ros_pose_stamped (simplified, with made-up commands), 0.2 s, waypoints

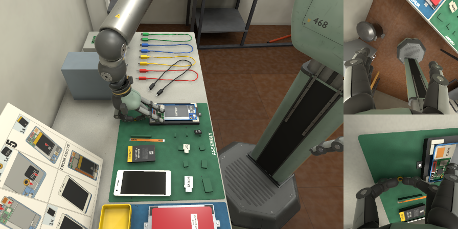R 555 -303 4, -16 10 -98, -83 53 18, 6, tips 0 -14 128, 23 97 134, 0 10 131, -23 96 135. L 367 222 255, 0 0 -100, 0 -100 0, 126, tips 0 76 145, 23 -74 147, 0 -74 147, -23 -74 147. Base. Camera 744 167 625, -38 -52 -76, -82 56 3
right_pose: {position: {x: 0.5546, y: -0.3028, z: 0.0042}, orientation: {x: 0.478, y: -0.873, z: -0.081, w: 0.045}}
right_gripper: {position: 0.0062}
right_thumb: {thumb_x: 0.0000, thumb_y: -0.0139, thumb_z: 0.1283}
right_index: {index_x: 0.0230, index_y: 0.0975, index_z: 0.1337}
right_middle: {middle_x: 0.0000, middle_y: 0.0101, middle_z: 0.1305}
right_ring: {ring_x: -0.0230, ring_y: 0.0965, ring_z: 0.1345}
left_pose: {position: {x: 0.3669, y: 0.2223, z: 0.2546}, orientation: {x: -1.000, y: -0.001, z: 0.001, w: 0.000}}
left_gripper: {position: 0.1261}
left_thumb: {thumb_x: 0.0000, thumb_y: 0.0757, thumb_z: 0.1449}
left_index: {index_x: 0.0230, index_y: -0.0740, index_z: 0.1466}
left_middle: {middle_x: 0.0000, middle_y: -0.0740, middle_z: 0.1466}
left_ring: {ring_x: -0.0230, ring_y: -0.0740, ring_z: 0.1466}
base: {forward: 0.0000, left: 0.0000, turn_left: 0.000}

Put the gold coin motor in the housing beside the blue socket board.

right_pose: {position: {x: 0.5464, y: -0.2971, z: 0.0342}, orientation: {x: 0.477, y: -0.874, z: -0.081, w: 0.046}}
right_gripper: {position: 0.0033}
right_thumb: {thumb_x: 0.0000, thumb_y: -0.0128, thumb_z: 0.1278}
right_index: {index_x: 0.0230, index_y: 0.0945, index_z: 0.1350}
right_middle: {middle_x: 0.0000, middle_y: 0.0080, middle_z: 0.1294}
right_ring: {ring_x: -0.0230, ring_y: 0.0985, ring_z: 0.1332}
left_pose: {position: {x: 0.3667, y: 0.2224, z: 0.2546}, orientation: {x: -1.000, y: -0.001, z: 0.000, w: 0.000}}
base: {forward: 0.0002, left: 0.0001, turn_left: 0.000}
